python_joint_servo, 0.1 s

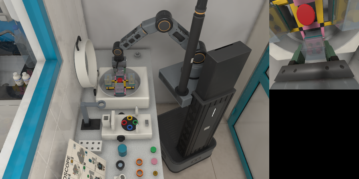R joints -62 40 92 0 47 -94, 297 441 147, 0 0 -100, 40 91 0, 56. Torso joints 557. Base. Camera -785 834 1228, 60 -28 -75, -43 -90 0
arm.servo_j([-1.078, 0.705, 1.612, 0.000, 0.827, -1.648])
arm.gripper.move(0.056)
torso.move(0.557)
base.move(0.000, 0.000, 0.000)

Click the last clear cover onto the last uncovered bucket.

arm.servo_j([-1.078, 0.732, 1.613, 0.001, 0.802, -1.648])
arm.gripper.move(0.046)
